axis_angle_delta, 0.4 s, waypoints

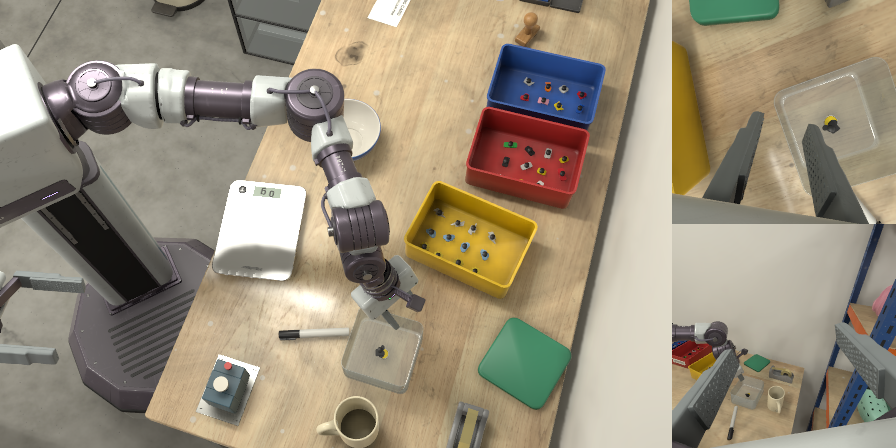R 483 65 1457, 51 86 -8, 82 -45 36, 104. L 550 531 977, 30 21 -93, 20 -97 -15, 40. Camera 947 311 2401, -40 12 -91, 44 89 -8

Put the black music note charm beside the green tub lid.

right position: -0.1 0.0 0.0; rotation: 0.36 -0.93 0.02 0.1
left position: 1.1 -6.7 -1.3; rotation: -0.51 -0.04 0.86 16.7
